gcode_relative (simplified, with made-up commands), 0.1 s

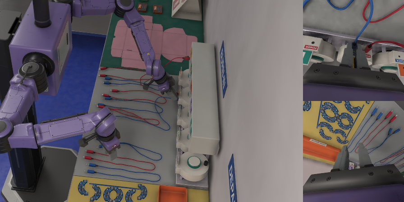R 390 -416 1034, 13 11 -98, -64 76 0, 27. L 634 116 863, 57 0 -82, 0 100 0, 11. Base. Camera 501 -1441 2329, 1 72 -70, 99 7 9

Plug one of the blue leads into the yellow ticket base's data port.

T2 G91 G1 X0.0 Y0.0 Z0.0 A0.0 B0.0 C0.0 S25.9
